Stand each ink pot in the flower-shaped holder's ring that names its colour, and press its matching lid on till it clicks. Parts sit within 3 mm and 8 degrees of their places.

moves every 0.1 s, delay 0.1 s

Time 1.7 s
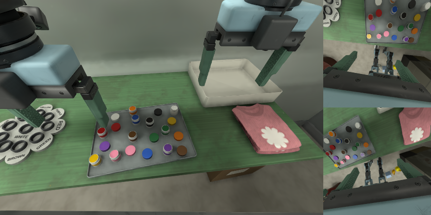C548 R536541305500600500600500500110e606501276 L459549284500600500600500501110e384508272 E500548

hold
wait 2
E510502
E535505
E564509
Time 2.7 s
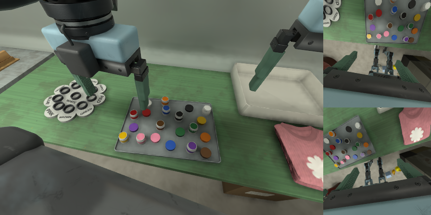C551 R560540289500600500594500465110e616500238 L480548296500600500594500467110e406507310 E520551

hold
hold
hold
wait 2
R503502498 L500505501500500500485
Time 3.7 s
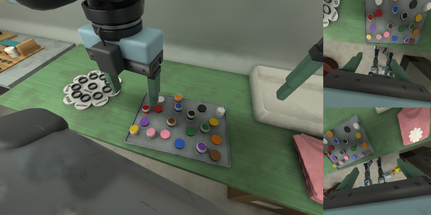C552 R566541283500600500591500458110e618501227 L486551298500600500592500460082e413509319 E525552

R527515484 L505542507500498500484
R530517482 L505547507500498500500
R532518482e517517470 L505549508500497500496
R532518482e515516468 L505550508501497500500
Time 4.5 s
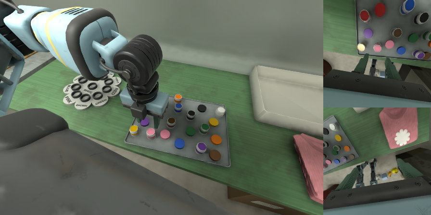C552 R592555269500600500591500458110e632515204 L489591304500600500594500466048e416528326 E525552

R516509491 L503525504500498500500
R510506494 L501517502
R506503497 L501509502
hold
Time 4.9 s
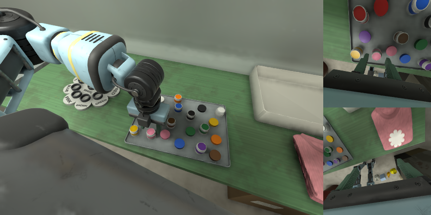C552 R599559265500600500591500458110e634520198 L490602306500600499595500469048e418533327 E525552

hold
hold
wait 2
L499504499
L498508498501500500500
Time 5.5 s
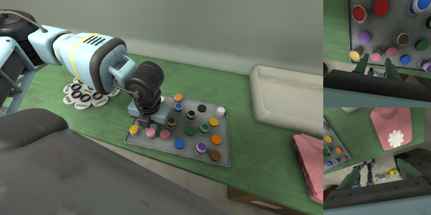C552 R600560264500600500591500458110e634521197 L491603306500600500595500469048e418534327 E525552

L498512498
L499513499
L499512499
L500508500
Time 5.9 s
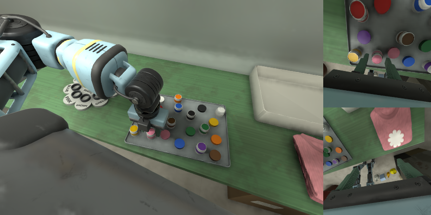C552 R600560264500600500591500458110e634521197 L490608306500600500595500469048e418536327 E525552

L500505500
hold
hold
L500500500500500500481
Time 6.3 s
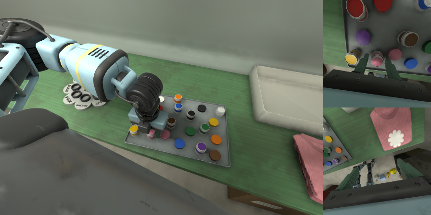C552 R600560264500600500591500458110e634521197 L490610305500600500595500469048e418538327 E525552

hold
hold
hold
L500499500
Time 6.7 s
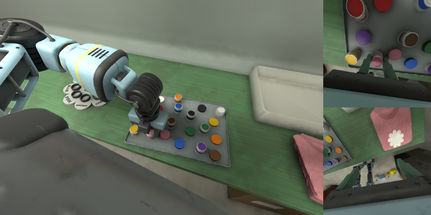C552 R600560264500600500591500458110e634521197 L490610305500600500595500469033e418538327 E525552

L500495500500500500495
L500488500
L500479500
L497473502e493483497
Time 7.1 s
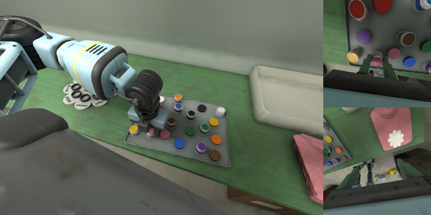C552 R600560264500600500591500458110e634521197 L490607305500600500595500469033e418536327 E525552

L484475509500498500500e479485492
L470482517500497500500e462491486
L460490523500496500500
L455495526500496500500
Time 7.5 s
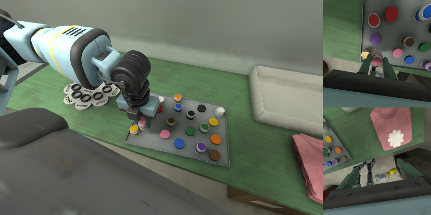C552 R600561265500600500591500458110e634521197 L481598311500600501596500471033e409532324 E525552

L453500526500496501500
L454498527500496501500
L455497527500495500500
L454498527500495500500
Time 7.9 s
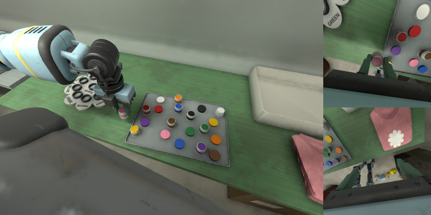C552 R600561265500600500591500458110e634521197 L462598322500600500597500478033e388535313 E525552

L453498527500496500500
L454498527500496501500
L454498527501495501500
L455498527501495500500
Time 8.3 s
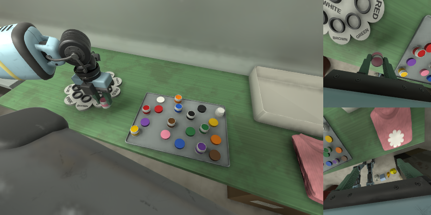C552 R600561265500600500591500458110e634521197 L442597333500600500599500484033e375538300 E525552

L454498527500496500500
L454498526500496500500
L455498526500496500500
L455498527500496500500
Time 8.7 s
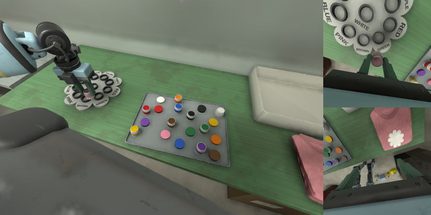C552 R600561265500600500591500458110e634521197 L422597345500600500600500491033e368540291 E525552

L458499525501496501500e496505494
L462501522501495501500
L469503518500496500500
L478503514500497500500
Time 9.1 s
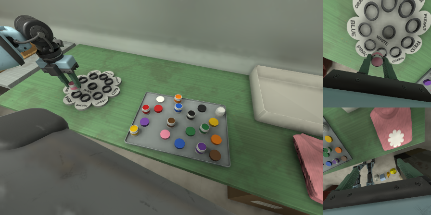C552 R600560264500600500591500458110e634521197 L404595354500600500600500497033e366541287 E525552

L486505509
L493503505
L497501502501499500500
hold
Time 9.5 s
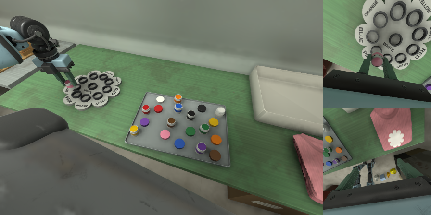C552 R600560264500600500591500458110e634521197 L398597358500600500600500499033e366541288 E525552

hold
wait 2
L500505499
L499511498499500501500
L499517498
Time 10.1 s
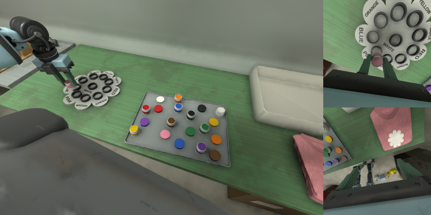C552 R600560264500600500591500458110e634521197 L398597358500600501600500500033e366541288 E525552

L499519499
L500517500
L500514500
L500510500
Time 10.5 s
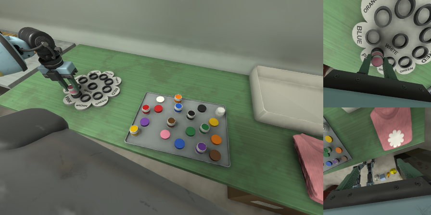C552 R600560264500600500591500458110e634521197 L398605357499600500600501500033e366542288 E525552

L500508500
L500505500
hold
hold
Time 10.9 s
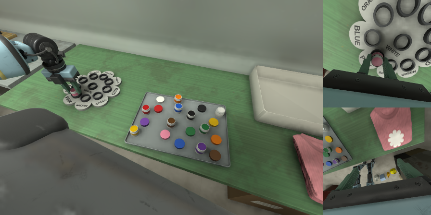C552 R600560264500600500591500458110e634521197 L398609357499600500600501500033e366542288 E525552

R500500500 L500501500500500500514
hold
hold
hold
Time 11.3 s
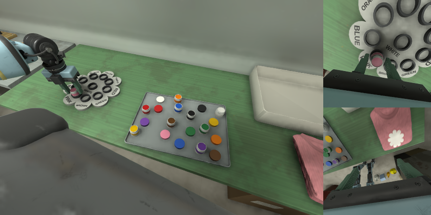C552 R600560264500600500591500458110e634521197 L398609357499600500600501500047e366542288 E525552

L500496500
L500491500
L502484499
L506477498
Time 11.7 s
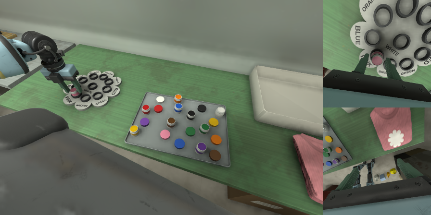C552 R600560264500600500591500458110e634521197 L398606357499600500600501500047e366542288 E525552

L517478495
L533487491
L546496487
L551499485
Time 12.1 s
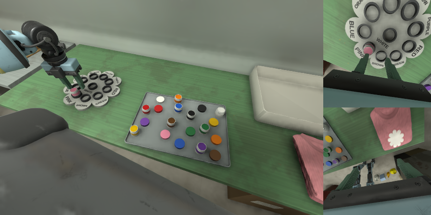C552 R600560264500600500591500458110e634521197 L408599354499600500600501500047e367541289 E525552

L553500485
L553501485
L553501485e517496523
L554500484e521493525
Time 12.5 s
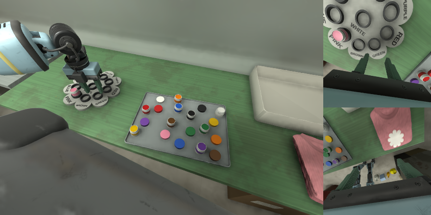C552 R600560264500600500591500458110e634521197 L431599348499600500600501500047e372541297 E525552

L553499485e524495526
L553501484
L554501485
L554500485
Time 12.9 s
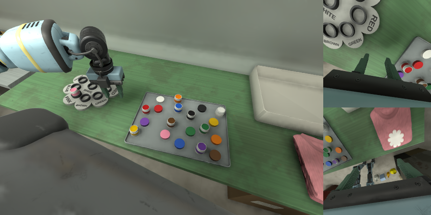C552 R600560264500600500591500458110e634521197 L451599342499600500600501500047e383539308 E525552

L552501485
L547502486
L539505489e532499517
L530508492e525499512
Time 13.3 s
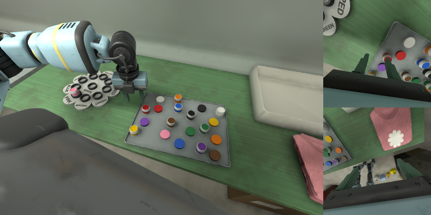C552 R600560264500600500591500458110e634521197 L475600335499600500600501500047e399539320 E525552

L520508494
L512506496
L506502499
hold
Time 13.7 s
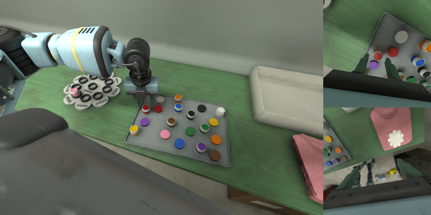C552 R600560264500600500591500458110e634521197 L483603334499600500600501500047e407540324 E525552

L500500500
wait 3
L499505500
L499509500
L499513500
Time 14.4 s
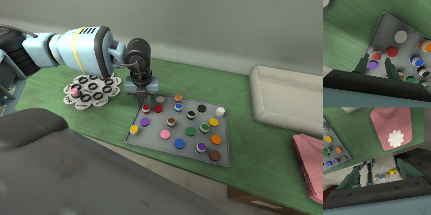C552 R600560264500600500591500458110e634521197 L483604334499600500600501500047e408540324 E525552

L500514501
L500513501
L500509500
L500505500
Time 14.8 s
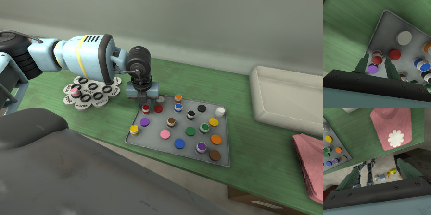C552 R600560264500600500591500458110e634521197 L483610334499600500600501500047e408543324 E525552

hold
L500501500
L501500500500500500482
hold
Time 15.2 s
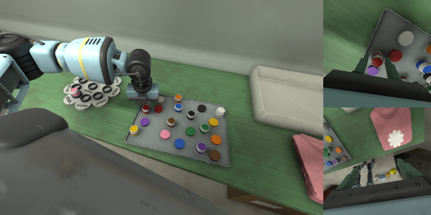C552 R600560264500600500591500458110e634521197 L483611334499600500600501500047e408544324 E525552

L500500500
hold
L500499500
L500495500500500500494
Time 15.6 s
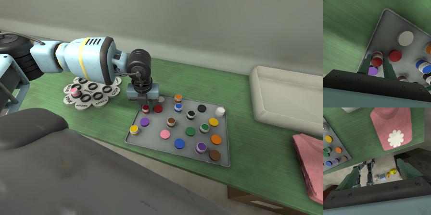C552 R600560264500600500591500458110e634521197 L483611334499600500600501500033e408544324 E525552

L499489500
L494483503
L487480508
L476484516
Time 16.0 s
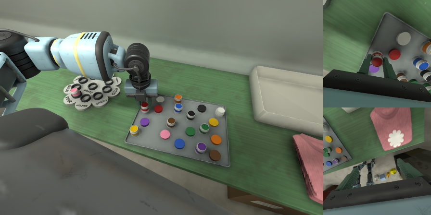C552 R600560264500600500591500458110e634521197 L481606335499600500600501500033e407542324 E525552

L466489523
L461492526e471495485
L458492527e472495484
L457491527e474498484
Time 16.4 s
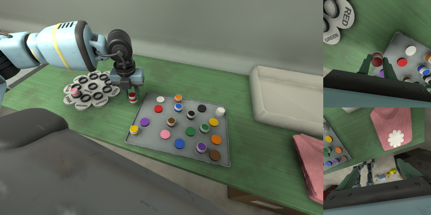C552 R600560264500600500591500458110e634521197 L469601343500600500600500500033e397540318 E525552

L458491527e478498485
L458491528
L458492528
L461496525500500500500
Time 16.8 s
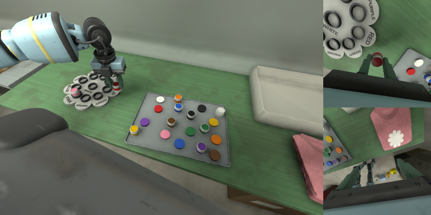C552 R600560264500600500591500458110e634521197 L449597356500600500600500500033e387539312 E525552

L465497523
L472500518
L479504514
L487504509
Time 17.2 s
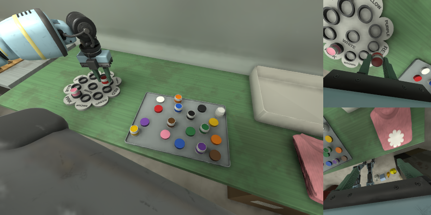C552 R600560264500600500591500458110e634521197 L435597364500600500600500500033e383539308 E525552

L493503505
L497501502
hold
hold
